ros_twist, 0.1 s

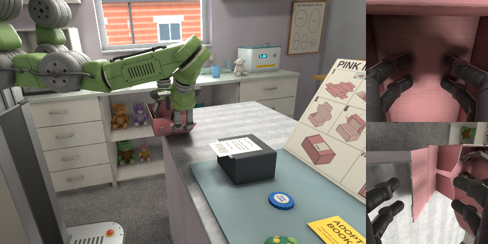R 511 -155 965, -10 60 -79, -13 78 61, 70, tips 19 -43 146, 18 43 146, -18 43 147, -18 -42 147. L 490 102 868, 0 0 -100, 100 10 0, 40, tips 19 28 147, 18 -28 146, -18 -28 147, -18 28 146. Base. Camera 441 -850 1208, 12 93 -35, 99 -15 -5

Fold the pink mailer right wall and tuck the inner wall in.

right_twist: {linear: {x: 0.016, y: -0.128, z: -0.024}, angular: {x: -0.04, y: 0.00, z: -0.17}}
right_gripper: {position: 0.070}
right_thumb: {thumb_x: 0.000, thumb_y: 0.000, thumb_z: 0.000}
right_index: {index_x: 0.000, index_y: 0.000, index_z: 0.000}
right_middle: {middle_x: 0.000, middle_y: 0.000, middle_z: 0.000}
right_ring: {ring_x: 0.000, ring_y: 0.000, ring_z: 0.000}
left_twist: {linear: {x: 0.000, y: 0.000, z: 0.000}, angular: {x: 0.00, y: 0.00, z: 0.00}}
left_gripper: {position: 0.041}
left_thumb: {thumb_x: 0.000, thumb_y: 0.000, thumb_z: 0.000}
left_index: {index_x: 0.000, index_y: 0.000, index_z: 0.000}
left_middle: {middle_x: 0.000, middle_y: 0.000, middle_z: 0.000}
left_ring: {ring_x: 0.000, ring_y: 0.000, ring_z: 0.000}
cmd_vel: {linear: {x: 0.000, y: 0.000}, angular: {z: 0.00}}
